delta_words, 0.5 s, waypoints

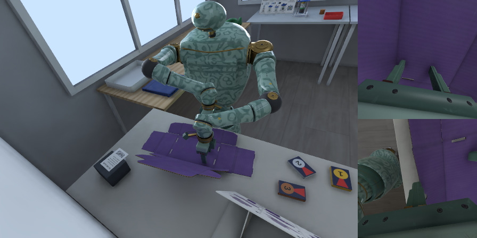R 61 688 716, -1 100 -4, -38 -4 -92, 0. L 24 713 537, 0 100 -1, 41 0 91, 59. Base. Camera 1508, -10 65 75, 99 15 0

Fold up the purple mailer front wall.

R left 4 up 23 near 11 tipnear 10 tipleft 4 L right 1 down 8 away 1 tipaway 0 open 1 B500500500
